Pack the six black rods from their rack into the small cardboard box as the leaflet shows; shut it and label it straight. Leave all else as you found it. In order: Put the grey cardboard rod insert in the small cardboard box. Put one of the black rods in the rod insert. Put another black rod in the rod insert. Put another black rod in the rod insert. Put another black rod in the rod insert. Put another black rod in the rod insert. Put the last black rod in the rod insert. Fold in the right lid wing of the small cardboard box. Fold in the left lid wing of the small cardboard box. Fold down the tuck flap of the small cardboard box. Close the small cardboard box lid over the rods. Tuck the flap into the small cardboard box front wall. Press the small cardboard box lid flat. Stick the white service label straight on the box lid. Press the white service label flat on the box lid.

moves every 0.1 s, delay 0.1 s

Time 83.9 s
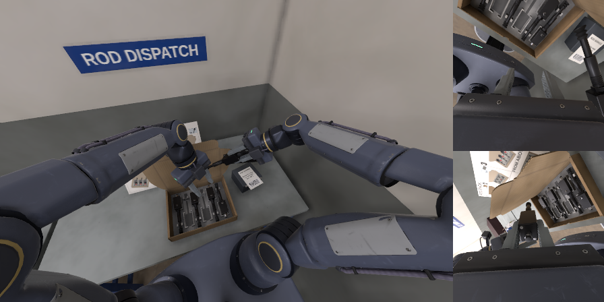C548 R501602338422562508558576472030e575537266 L479615316530594487559492580051e445530253 E477548

L501473519490488495500
L504475520491488495500
R500499499500500501500 L508477521491488495500
L512479522491488494500
L517483522490488494500
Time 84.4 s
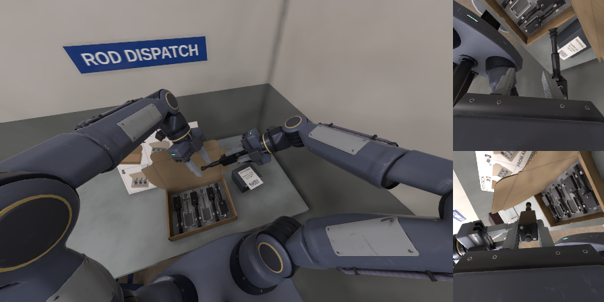C548 R500601337420560507557578474030e575538265 L480601327542588479540503592051e446534263 E477548

L520484523490488494500
R500499498 L521487523491489495500
L520489521492490495500
L513493512495493497500
hold
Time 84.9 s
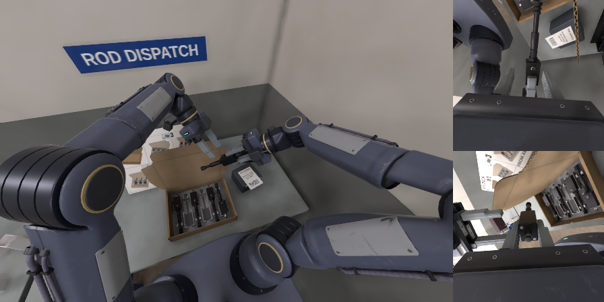C548 R500601337420560507556579474030e575538265 L490594339555580475522516596051e450540276 E477548

L500499499
hold
L501501498
L506509496500501499500
L512517492e508499498
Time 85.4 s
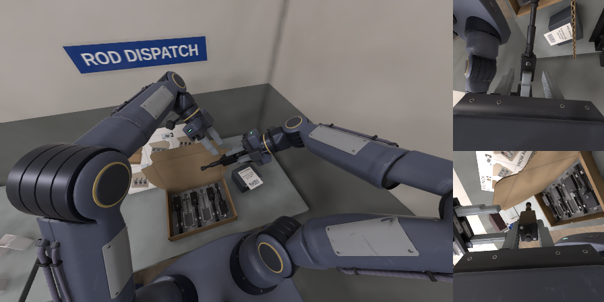C548 R500601337420560507556579474030e575538265 L491594340556579475519517597051e450541277 E477548

L514522491501501499500
L514520491
L508513494
hold
hold
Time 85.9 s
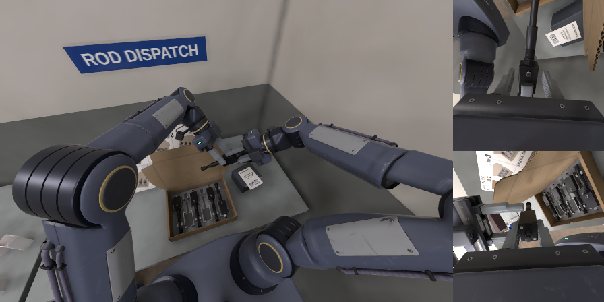C548 R500601337420560507556579474030e575538265 L497603337557578475521516597051e453541276 E477548

L499499498500500500460
L499499498500500500460
L500499498500500500460
hold
L500499499500500500460
L499499499500500500466
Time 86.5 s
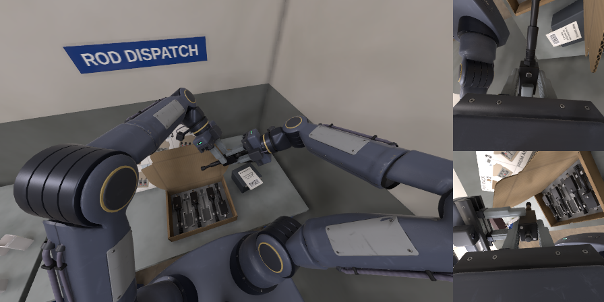C548 R500601337420560507556578474030e575538265 L497603337557578475521516596034e453541276 E477548

R499499498501500500520
hold
hold
hold
R502498498 L499499498
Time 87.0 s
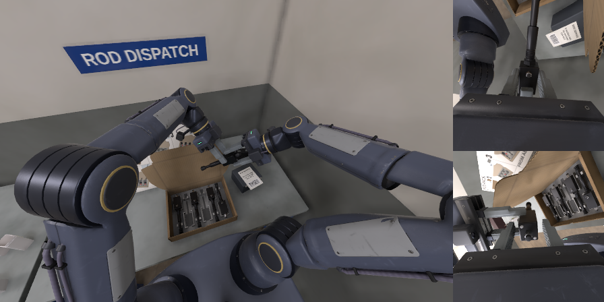C548 R500601337420560507556579475050e575538265 L497603338557578475521516596034e453541276 E477548

R513490497500499500500 L496501498
R525481497499500499500 L494504497501501500500
R533483507497505496500 L492506492504504502500
R534491519494510493500 L492507486508508504500
R525502527493512491500 L492508482510511506500
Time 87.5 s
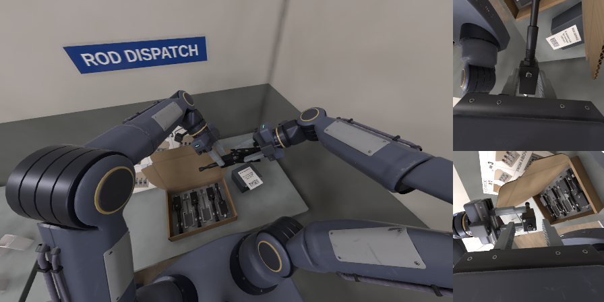C548 R511596339423563509558576470050e576539260 L495605336554580475524513596034e453540275 E477548

R516510529492513491500 L492511482510513506500
R510514530492514491500 L491514483509513506500
R510514530493514490500 L490517485509513506500
R511514530493514490500 L490520486509514506500
R511514529493514490500 L490523487508514506500
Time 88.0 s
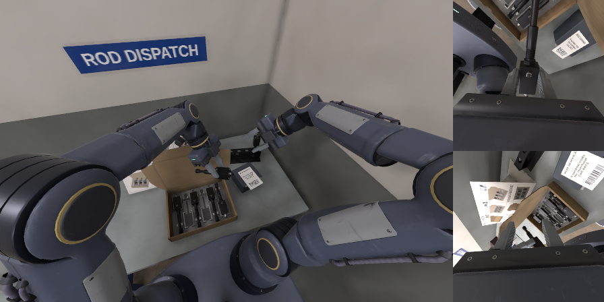C548 R519601355437576516560560447050e569535270 L491613328540589479544501590034e453536268 E477548

R511514530492514490500 L490525487507514506500
R511514530492514490500 L489526488507515506500
R512514530493514490500 L488528489507515505500
R512514529493513490500 L488528489507515505500
R512513528493513491500 L488529488507514505500
